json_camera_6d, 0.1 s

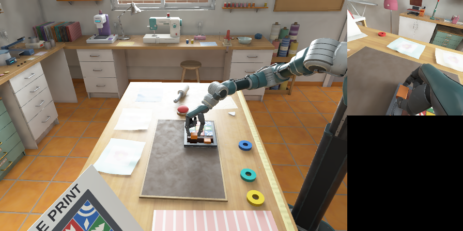R 92 82 1041, -2 100 7, -100 -2 5, 14, tips 15 26 124, 15 66 125, 7 45 63, -10 42 56, -22 42 51. Base. Camera 702, -2 -84 -54
{"arm": {"position": [0.092, 0.082, 1.041], "rotation": [-0.048, 0.069, -0.996, -0.999, -0.020, 0.047], "gripper": 0.014, "thumb": [0.015, 0.026, 0.124], "index": [0.015, 0.066, 0.125], "middle": [0.007, 0.045, 0.063], "ring": [-0.010, 0.042, 0.056], "little": [-0.022, 0.042, 0.051]}, "base": [0.000, 0.000, 0.000]}

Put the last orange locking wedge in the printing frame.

{"arm": {"position": [0.091, 0.086, 1.042], "rotation": [-0.048, 0.068, -0.997, -0.999, -0.021, 0.046], "gripper": 0.000, "thumb": [0.016, 0.041, 0.120], "index": [0.017, 0.052, 0.122], "middle": [0.007, 0.044, 0.063], "ring": [-0.010, 0.042, 0.057], "little": [-0.021, 0.042, 0.051]}, "base": [0.000, 0.000, 0.000]}
